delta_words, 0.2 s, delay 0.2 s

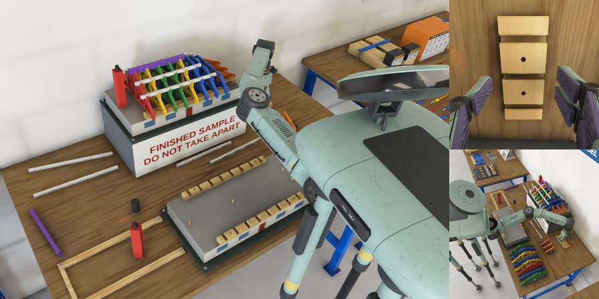R 213 1012 1414, 0 100 0, 60 0 -80, 76. Base. Camera 1062, 5 68 73, 100 -7 0

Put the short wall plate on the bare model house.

R left 2 down 25 ccw 1 B500500500
